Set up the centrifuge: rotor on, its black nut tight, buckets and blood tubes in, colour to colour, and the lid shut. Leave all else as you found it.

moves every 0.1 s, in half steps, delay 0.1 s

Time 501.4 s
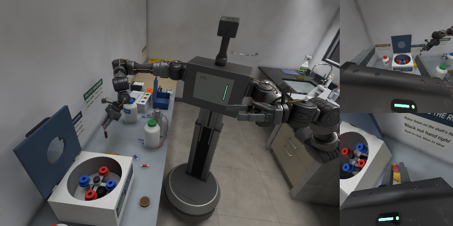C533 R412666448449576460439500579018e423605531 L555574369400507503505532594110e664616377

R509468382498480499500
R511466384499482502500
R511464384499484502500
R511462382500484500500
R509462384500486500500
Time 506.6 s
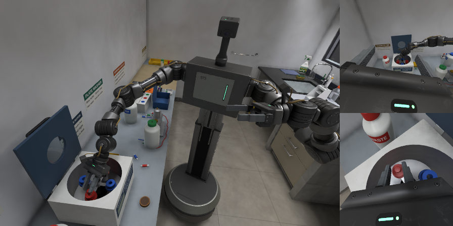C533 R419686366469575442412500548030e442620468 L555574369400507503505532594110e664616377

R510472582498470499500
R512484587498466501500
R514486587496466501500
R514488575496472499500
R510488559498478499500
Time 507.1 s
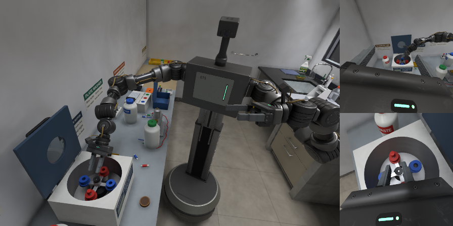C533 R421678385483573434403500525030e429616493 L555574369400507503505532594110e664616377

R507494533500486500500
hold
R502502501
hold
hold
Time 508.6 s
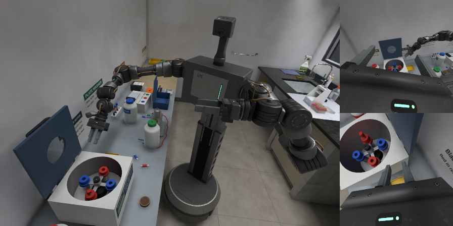C533 R398677438473573437408501540030e430615546 L521574381404507528529532590110e624616359

L499500502 B500500421
B500500421
B500500422
B500500424
B500500426
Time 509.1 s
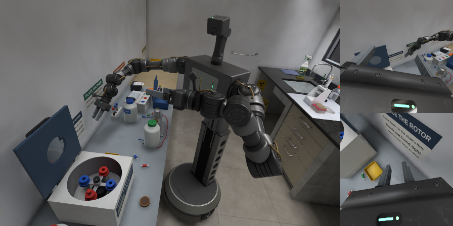C533 R385677496456573447424501565030e448615590 L485574405417507555554532578110e578616354

B500500430
B500500437
B500500445
B500500453
R501498496 L504500495 B500500461
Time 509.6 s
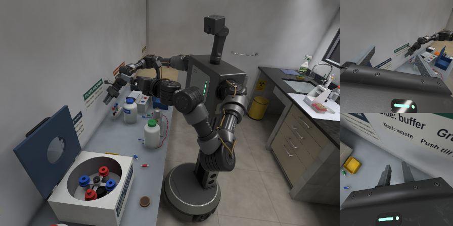C533 R388677544445573459441501581030e470615619 L463574432432507573571532563110e543616359

B500500472
R501500496 B500500483
R500500494 L504500495
hold
hold
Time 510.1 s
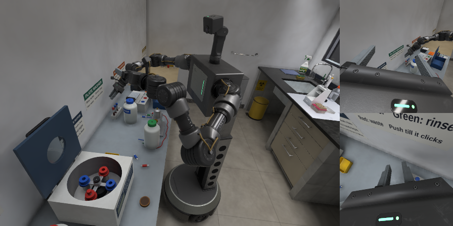C533 R391677557442573463448501585030e476615624 L458574440438507578575532557110e535616362

hold
hold
hold
hold
hold
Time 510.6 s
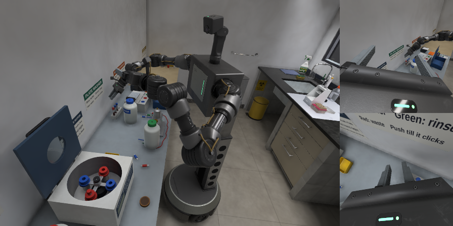C533 R391677557442573464448501585030e476615624 L458574440438507578575532557110e535616362

hold
R502524521499484502500
R506548543497468503500
R507564560497460503500
R508562559497460503500
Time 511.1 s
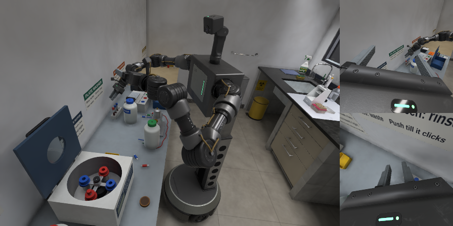C533 R391681560445572458439501579030e478617626 L458574439438507578575532557110e535616362

R506552550497466503500
R506540535497474503500
R503522518499484504500
R502508507
hold
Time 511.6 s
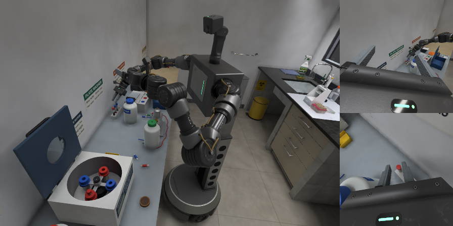C533 R393693571456569443420500560030e480621627 L458574440438507578575532557110e535616362

hold
hold
R494534492
R488566484501500498500
R487576480
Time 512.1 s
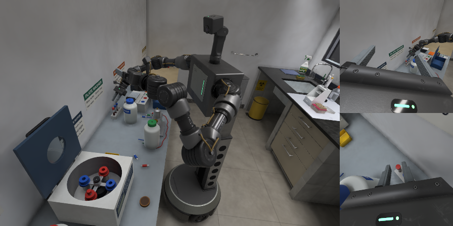C533 R392695571456569443421500561030e479621626 L459574440438507578575532557110e535616362

R486560483
R489546486
R495538490
R497522495
hold
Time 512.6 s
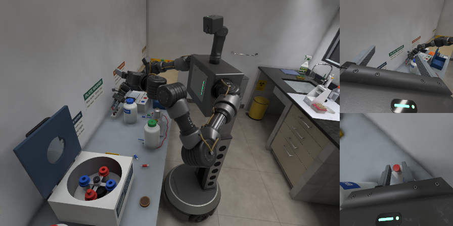C533 R389711567457570443420500560030e475631615 L458574440438507578575532557110e535616362

hold
R500500500500500500485
hold
hold
hold
hold
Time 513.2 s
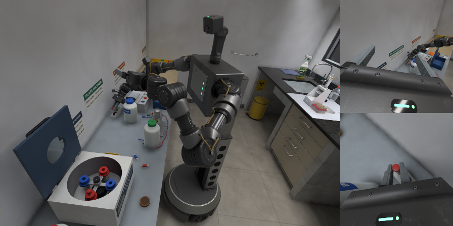C533 R389711567457570443420500560018e475631615 L458574440438507578575532557110e535616362

hold
R500456500
R501412498
R503392490500502500500
R509400478
R512418458500502500500
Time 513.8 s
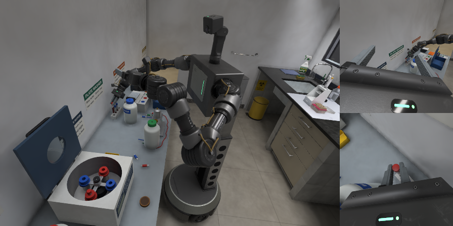C533 R390693565456570443421500561018e476621623 L459574440438507578575532557110e535616362

R516432438500502500500
R520454418500504500500
R522470411500504500500
R525486405500504500500
R525494405498504499500
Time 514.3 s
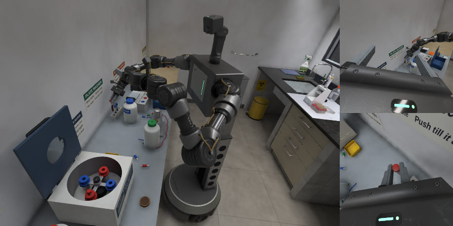C533 R394682548454570445423500564018e475618623 L458574440438507578575532557110e535616362

R522502419498504499500
R516504438500504500500
R511502464
hold
hold
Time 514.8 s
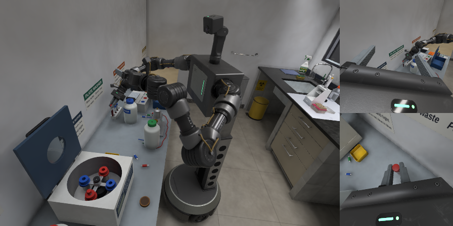C533 R398682532453570446425500566018e471621616 L458574440438507578575532557110e535616362

hold
hold
B500500503
B500500513
B500500528
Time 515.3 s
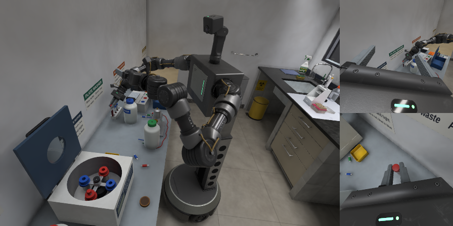C533 R398683530454570445424500565018e470621614 L459574438437507577575532558110e537616361

R501498496 L504500495 B500500543
R500498492 B500500554
B500500563
B500500568
L502498501 B500500573
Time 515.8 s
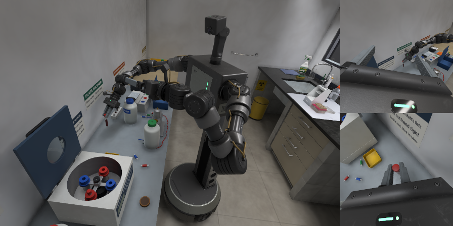C533 R398682490466570437412500547018e450621588 L477574413422507562561532573110e569616354

R502498501 B500500572
B500500569
B500500563
B500500554
R499500504 B500500543
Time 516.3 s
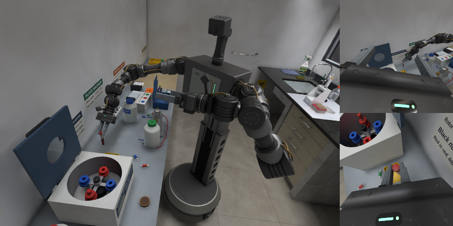C533 R407682448481570431403500526018e437621558 L502574391410507543542532585110e602616355

L497500503 B500500529
B500500516
R496500505 L494500507
hold
hold
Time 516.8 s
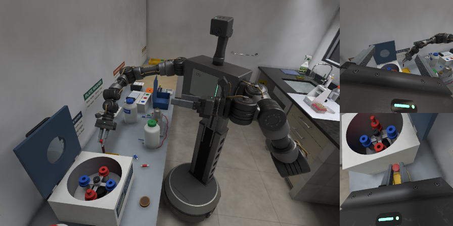C533 R412682436487570430402500519018e433620544 L511574386407507536536532587110e616616357

hold
hold
R502492499
R502456492
R505416483
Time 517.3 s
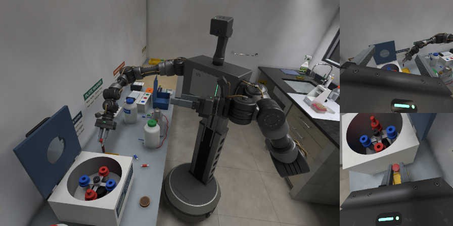C533 R412681436487570430402500519018e433620545 L511574386407507536536532587110e616616357

R511398464500502500500
R521406442500504500500
R527426420
R530444405500504500500
R532470397500506500500
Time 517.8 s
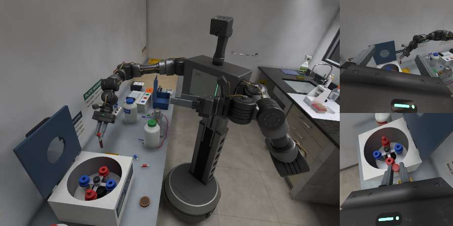C533 R416660423485570430402500521018e431611535 L511574386407507536536532587110e616616357

R532494397500508500500
R529532408
R523562429499504502500
R514578460
R505570483
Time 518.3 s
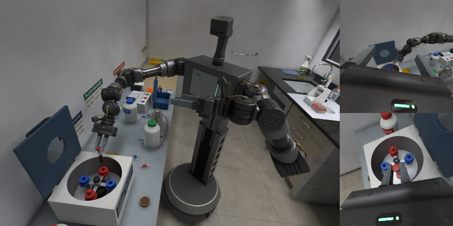C533 R423665400482570431403500525018e436612512 L511574386407507536536532588110e616616357

R501546498
hold
hold
hold
hold
